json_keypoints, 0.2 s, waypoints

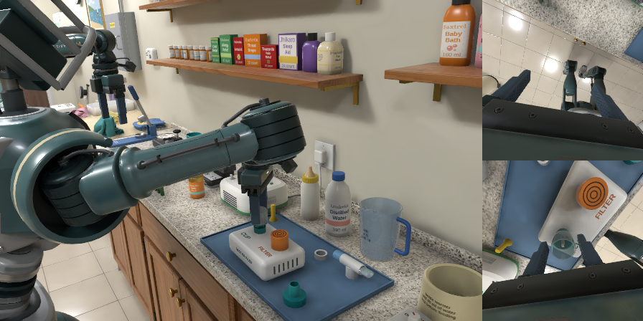R 458 -184 111, -1 -1 -100, -86 -52 1, 52. L 321 266 317, 0 0 -100, 0 -100 0, 110. Base. Camera -127 -842 547, 60 73 -32, 76 -65 -6
{"right": {"points": [459.4, -183.1, 231.1, 489.3, -165.4, 110.7, 427.3, -203.0, 111.6]}, "left": {"points": [320.8, 265.9, 436.7, 320.8, 200.9, 316.7, 320.7, 330.9, 316.7]}, "base": [0.0, 0.0, 0.000]}

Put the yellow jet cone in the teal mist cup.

{"right": {"points": [463.0, -181.1, 255.1, 493.2, -163.9, 134.7, 430.6, -200.4, 135.6]}, "left": {"points": [320.7, 266.0, 436.7, 320.7, 201.0, 316.7, 320.6, 331.0, 316.6]}, "base": [0.0, -0.1, 0.000]}
